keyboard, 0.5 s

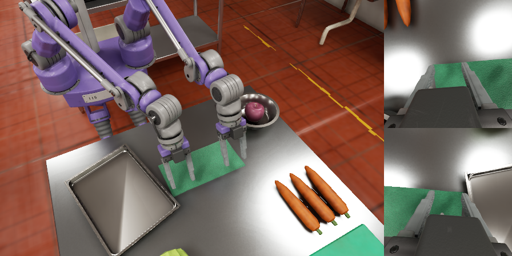R -55 719 400, 15 94 -31, -91 0 -42, 52. L 110 719 475, 14 94 -31, -91 0 -42, 52. Camera 1576, -3 77 64, 100 4 0

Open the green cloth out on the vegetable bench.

R> d4 f36 w3 q1 L> a3 f37 w3 q1
